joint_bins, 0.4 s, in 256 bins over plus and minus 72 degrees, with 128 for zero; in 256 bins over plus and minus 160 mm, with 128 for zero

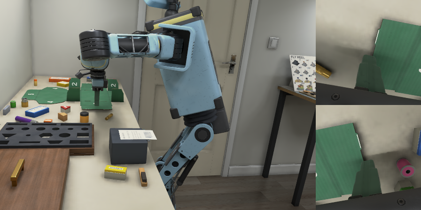R joints 106 37 -97 71 90 -79 10, 596 -279 39, 0 1 -100, 42 -91 -2, 0. L joints 113 53 -110 129 79 -75 101, 370 220 41, 1 0 -100, 41 -91 0, 0. Torso joints 449. Base. Camera -107 1436 434, 15 -95 -28, -98 -18 9

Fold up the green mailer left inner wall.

124 127 128 124 127 131 126 0 125 128 124 126 123 132 128 0 129 128 128 128
